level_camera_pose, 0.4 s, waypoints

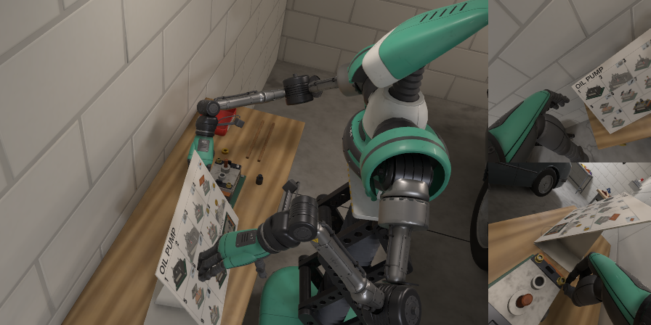R -15 1047 1079, -2 100 1, -6 1 -100, 0, tips 16 44 122, 16 55 124, 7 44 67, -10 41 59, -21 40 54. L 64 791 555, 0 100 0, 100 0 -9, 96, tips 15 12 123, 21 -106 124, 4 -106 125, -13 -107 122, -28 -104 102. Base. Camera 1132, 7 67 74, 99 -11 0
R496762520498600501494501400000t500500500i500500500m500500500r500500500l500500500 L516698389500600500600500491096t500500500i500500500m500500500r500500500l500500500 B500500500

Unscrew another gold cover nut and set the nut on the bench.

R500762518500600500564500423010t499484503i499512502m500500506r500499506l500500504 L517697388500600500600500491096 B499500500
